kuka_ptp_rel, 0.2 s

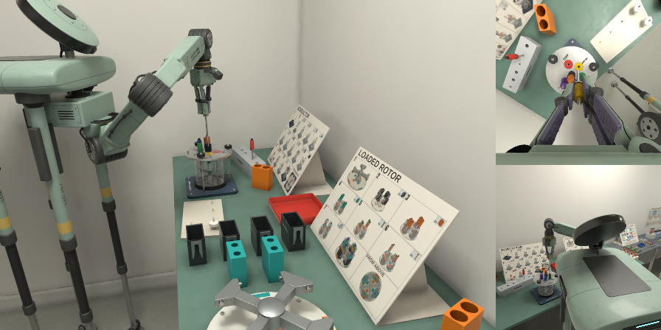R joints 37 122 -58 105 -49 108 111, 540 178 329, 0 0 -100, -45 -89 0, 13. Torso joints 617. Base. Camera 909 -1120 624, -15 92 -36, 99 15 -3

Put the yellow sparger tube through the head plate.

PTP_REL {A1 0.63, A2 -0.96, A3 -0.55, A4 1.46, A5 -0.76, A6 -0.87, A7 -0.10}
GRIP(7.7)
